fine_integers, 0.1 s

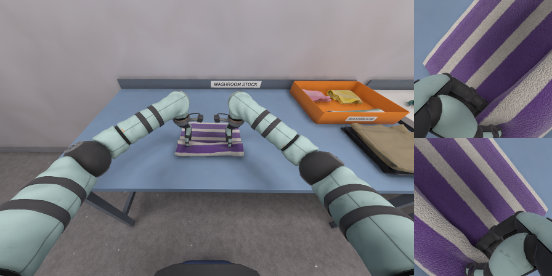R 591 -97 837, -51 1 -86, 86 -2 -51, 10, tips 13 27 105, 17 51 106, 4 49 106. L 596 85 837, -50 1 -86, -86 2 50, 13, tips 13 -26 105, 18 -50 106, 4 -52 105. Base. Head 0 34. Camera 193 0 1295, 69 0 -73, 0 -100 0
59149,-9736,83691,-19384,-19039,5161,1018,1268,2697,10482,1746,5054,10570,355,4895,10569,59606,8530,83668,19032,-19505,-5241,1276,1344,-2574,10494,1780,-5049,10552,386,-5171,10533,0,0,0,-1,5985

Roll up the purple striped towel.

59618,-9739,83220,-19282,-18934,5316,647,1265,2975,10417,1743,4961,10548,393,4836,10466,60017,8481,83246,18928,-19402,-5381,858,1319,-2837,10436,1774,-4919,10518,387,-5088,10507,25,1,0,-1,5966
